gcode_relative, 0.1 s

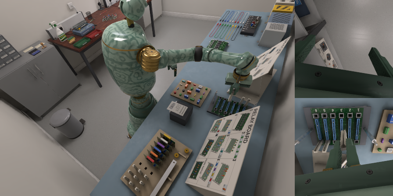R 410 -538 1014, 0 0 -100, -69 72 0, 11. L 398 105 706, 0 0 -100, 0 100 0, 110. Base. Camera -166 -869 1697, 16 62 -77, 89 -42 -15

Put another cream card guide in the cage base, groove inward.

T1 G91 G1 X23.2 Y0.9 Z-7.0 A0.0 B-0.1 C-2.5 S6.2
